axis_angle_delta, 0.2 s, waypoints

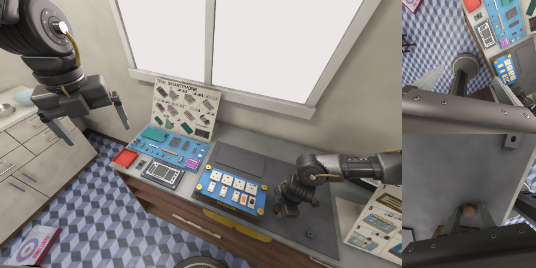R 385 -303 823, 0 0 -100, -100 -5 0, 40. L 380 259 1267, 0 0 -100, 48 -88 0, 110. Base. Camera 130 5 1536, 69 4 -72, 6 -100 0

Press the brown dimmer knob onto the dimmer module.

right position: 0.0 0.0 0.0; gripper: 1.7
left position: 0.0 0.0 0.0
base: 0.0 0.0 0.0
